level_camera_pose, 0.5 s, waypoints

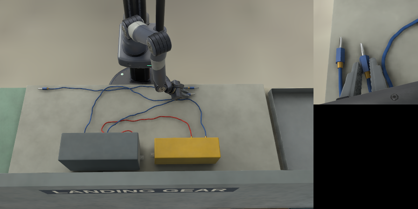R 199 1530 807, 74 67 8, 10 1 -99, 16. Base. Camera 1547, 1 90 43, 100 -1 0
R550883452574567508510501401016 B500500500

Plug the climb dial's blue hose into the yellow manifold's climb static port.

R547870442568574496494500400000
